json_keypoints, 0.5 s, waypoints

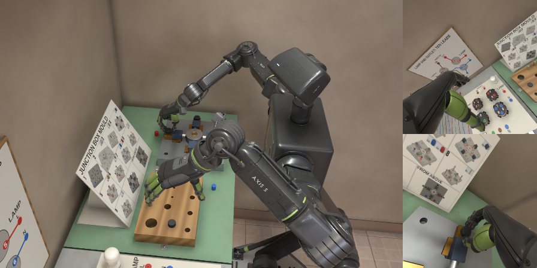R 493 -320 95, 0 0 -100, 99 -12 0, 23, tips 14 28 124, 24 67 126, 6 66 126, -10 40 66, -21 40 59. L 352 389 471, 0 0 -100, -100 0 0, 96, tips 15 12 123, 21 -106 124, 4 -106 125, -13 -107 122, -28 -104 102. Base. Camera 255 1013 1173, 5 -77 -63, -100 -9 3
{"right": {"points": [492.8, -319.9, 214.8, 471.1, -317.4, 94.9, 513.9, -322.6, 94.8], "thumb": [14.2, 28.4, 124.3], "index": [23.8, 67.1, 125.8], "middle": [5.8, 65.9, 125.7], "ring": [-9.5, 39.8, 66.0], "little": [-20.9, 39.5, 59.1]}, "left": {"points": [352.5, 389.5, 590.6, 294.3, 389.3, 470.7, 410.3, 389.4, 470.5], "thumb": [15.0, 12.0, 123.1], "index": [21.1, -105.7, 124.2], "middle": [4.0, -106.2, 125.3], "ring": [-12.6, -106.9, 121.5], "little": [-28.2, -104.4, 102.2]}, "base": [0.0, 0.0, 0.000]}

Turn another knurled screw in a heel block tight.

{"right": {"points": [493.9, -319.4, 215.2, 488.2, -308.6, 95.2, 498.6, -330.6, 95.2], "thumb": [18.3, 54.5, 114.8], "index": [21.6, 50.5, 120.4], "middle": [5.6, 51.4, 119.8], "ring": [-9.4, 40.1, 61.2], "little": [-20.6, 40.1, 54.6]}, "left": {"points": [353.2, 390.1, 590.3, 294.9, 389.8, 470.4, 410.9, 389.8, 470.1]}, "base": [-0.1, 0.0, 0.000]}
